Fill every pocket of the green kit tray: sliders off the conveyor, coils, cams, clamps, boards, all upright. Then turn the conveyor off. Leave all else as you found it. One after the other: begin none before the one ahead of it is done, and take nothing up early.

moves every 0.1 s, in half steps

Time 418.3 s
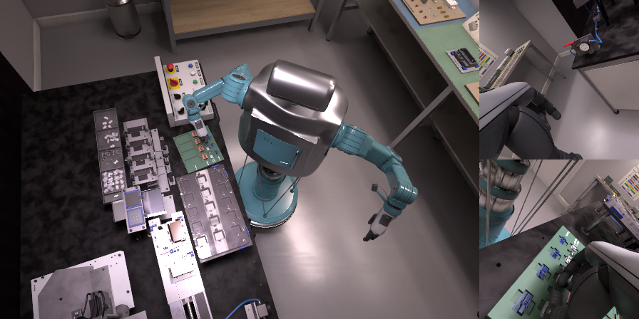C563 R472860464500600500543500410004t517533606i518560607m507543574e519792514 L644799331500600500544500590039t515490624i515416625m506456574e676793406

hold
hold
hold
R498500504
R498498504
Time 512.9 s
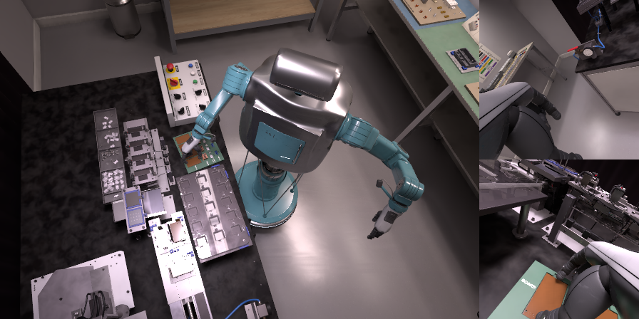C563 R462855431513595473410500457037t516510625i515583625m506542570e518788511 L644790331500600500544500590039t515490624i515416625m506456574e678782406

R500476503m500500506e494490511
R494474517m500501503e500484514
R483472532e495474524
R476468547
R473462556
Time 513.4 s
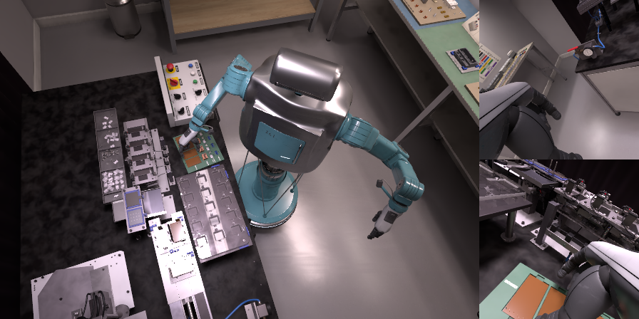C563 R458847439513595473410500457043t516507625i515586625m506543574e516782517 L644790331500600500544500590039t515490624i515416625m506456574e678782406

R473462556
R476464550
R480472540
R486482529e494468517
R492490515e501486507
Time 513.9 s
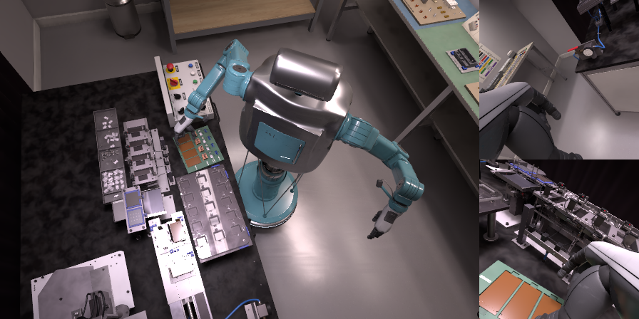C563 R453840450513595473410500457043t516507625i515586625m506543574e511768526 L644790331500600500544500590039t515490624i515416625m506456574e678782406

Re504498502
hold
hold
Ri500501500m500500501
Rt499496501i501506501m499501512
Rt499489500i503513500m498512532
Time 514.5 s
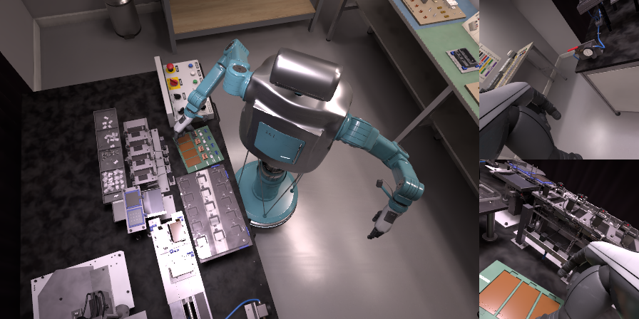C563 R453839450513595473410500457048t515504625i516591626m506543582e512768526 L644790331500600500544500590039t515490624i515416625m506456574e678782406

Rt500484499i505515499m498542546
Rt500486498i505511499m499554538
Ri503507498m500545517
Rm500527502
Rm500513499
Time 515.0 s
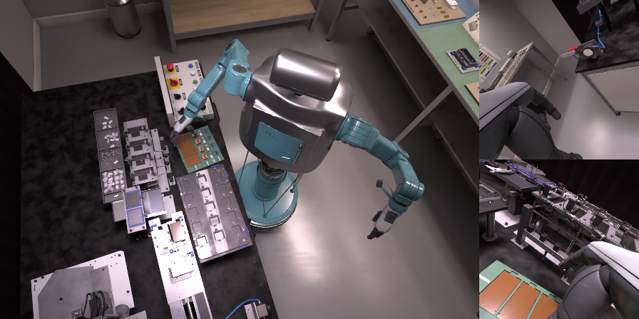C563 R453839450513595473410500457096t515488623i521602625m504602625e512768526 L644790331500600500544500590039t515490624i515416625m506456574e678782406

hold
R499490501t500505501i500497500m500491500
R496474504501502499500t500510501i500491500m500488500e514500500
R483460516503506500500t500514501m500488500e526504498
R461456540506510503500t500513500i500495498m500489500e526506495
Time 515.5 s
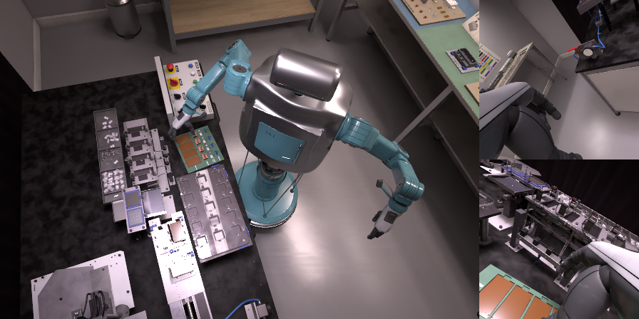C563 R450833452512596474409500459077t515500625i521592626m504593625e514768526 L644790331500600500544500590039t515490624i515416625m506456574e678782406

R443458559508510503500t500512500i500493499m500488500e519508496
R434464573508510503500t500512500i500489500m500488500e507512493
R431470581510506505500t500512500i500488500m500488500e499514493
R435472589510500505500t500511500i500488500m500488500e495512494
R449474595510492505500t500510500i500488500m500488500e499514493
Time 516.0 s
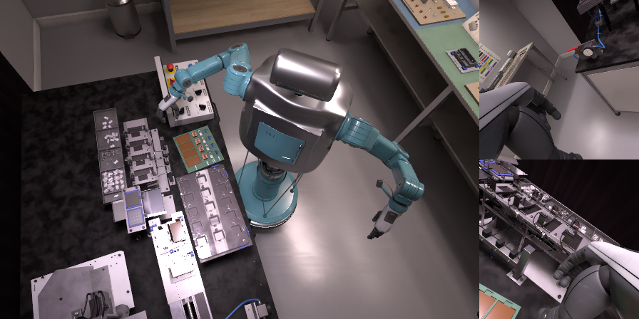C563 R433824474508598481407500463043t515518624i521577625m504574625e515770525 L644790331500600500544500590039t515490624i515416625m506456574e678782406

R469476601510484505500t500509500i500489500m500495500e506514492
R500478596510476505500t500502500i500494500m500495500e522518488
R535482587510468505500t500503500i500496500e540524481
R562488568510464505500m500499499e552518482
R572492548508462506500t501510498i500493499m500497499e552512482
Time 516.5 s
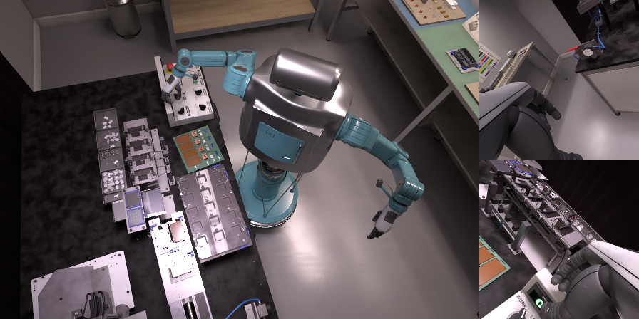C563 R439819497507599491420500441028t515524625i521567626m504568625e523775521 L644790331500600500544500590039t515490624i515416625m506456574e678782406

R573496533507460504500t500502500i500499500m500499500e547504486
R570498522506460503500i500501500m500500501e542482499
R567500516506460503500e539472504
R565502513506460503500t500499500m500501500e535476503
R563502512504462504500e534470504
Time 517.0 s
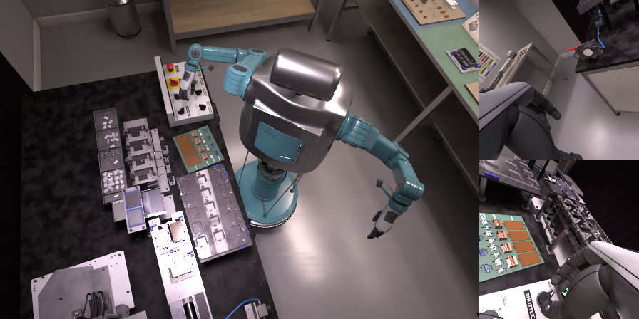C563 R455819502504600497443500418026t515526624i521567625m504567626e535772520 L644790331500600500544500590039t515490624i515416625m506456574e677782406

R561502509503462503500e531454512
R558504509501462504500e528446515
R552508509501464504500e518458510
R539514507501472501500e513476505
R523524504501482501500e504492502
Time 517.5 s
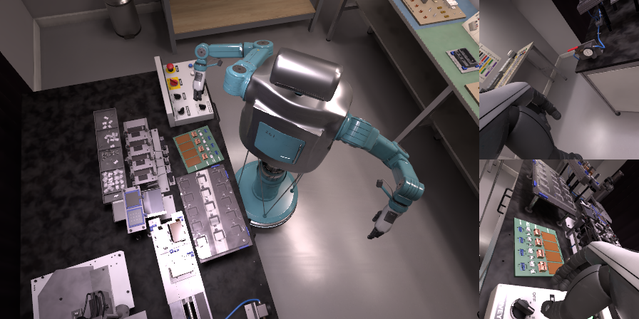C563 R470822504501600500474500404026t515526624i521567625m504568625e541762522 L644790331500600500544500590039t515490624i515416625m506456574e678782406

R511522500500492500500e499498501
R504512502
R500502500
hold
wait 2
R500520503e496502501
